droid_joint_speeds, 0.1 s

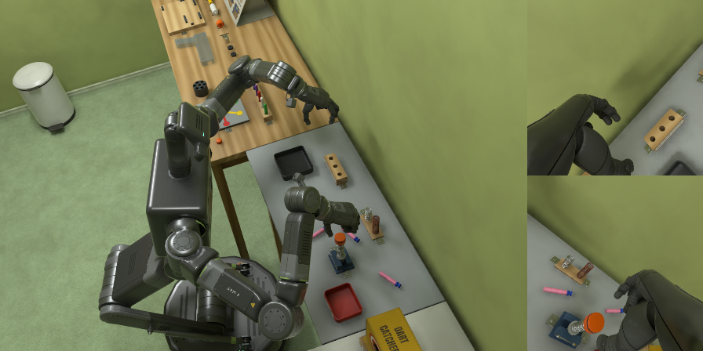R joints 91 43 -54 118 -116 100 -132, 497 -158 182, 3 -6 -100, 97 24 1, 40, tips 15 8 124, 15 84 125, 6 43 75, -10 40 66, -22 39 60. L joints 98 60 -56 119 74 -98 52, 476 259 212, 0 0 -100, -100 0 0, 60, tips 15 -8 124, 24 -81 125, 6 -86 125, -10 -40 66, -21 -39 60. Torso joints 180. Base. Camera 416 -1013 1466, -8 64 -76, 99 -3 -14

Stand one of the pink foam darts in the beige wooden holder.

[0.12, -0.54, -0.27, -0.34, -0.08, -0.22, -0.59, 0.75, 0.000, 0.017, 0.000, 0.000, -0.036, 0.000, 0.000, 0.000, 0.000, 0.000, 0.000, 0.000, 0.000, 0.000, 0.000, 0.00, 0.00, 0.00, 0.00, 0.00, 0.00, 0.00, 0.59, 0.000, -0.028, 0.000, 0.000, 0.048, 0.000, 0.000, 0.039, 0.000, 0.000, 0.000, 0.000, 0.000, 0.000, 0.000, 0.000, 0.000, 0.000, 0.00]
